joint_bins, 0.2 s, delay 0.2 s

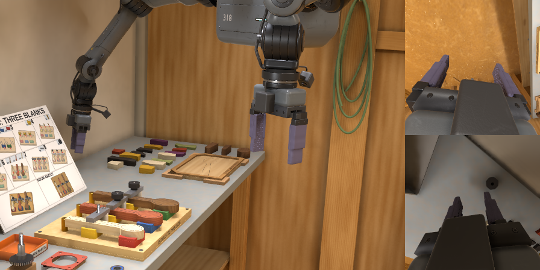R joints 25 86 -84 74 -24 9 95, 243 -689 957, 14 -2 -99, -18 -98 0, 47. L joints -35 111 16 133 -63 -1 142, 317 378 1194, 0 0 -100, 0 -100 0, 94. Torso joints 756. Base. Camera 1069 1159 1456, -58 -78 -22, -81 59 4

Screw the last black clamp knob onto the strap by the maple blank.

139 117 106 107 138 138 135 128 126 128 128 128 129 127 128 255 129 128 128 128
